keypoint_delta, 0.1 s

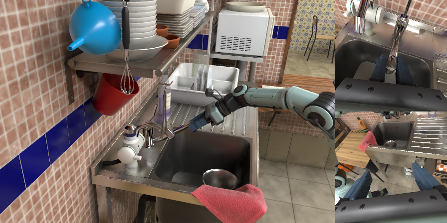R 708 412 1126, -80 57 -17, -17 5 98, 94. L 114 561 1054, -78 62 8, 11 0 99, 25. Camera 917, 1 43 90, 100 -3 0

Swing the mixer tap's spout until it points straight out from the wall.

R500500500 L501500503497500483501500509
